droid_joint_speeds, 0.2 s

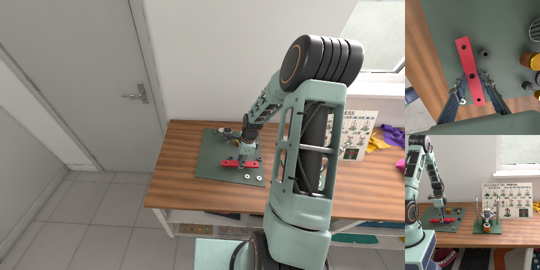R joints 10 40 7 112 -9 29 -85, 482 -35 59, 0 0 -100, 100 -3 0, 33. Torso joints 399. Base. Camera 1 139 737, 70 4 -71, 6 -100 0

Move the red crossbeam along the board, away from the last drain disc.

[-0.19, -0.14, 0.07, 0.18, 0.07, -0.05, 0.20, 0.84, 0.000, 0.000, 0.000, 0.00]
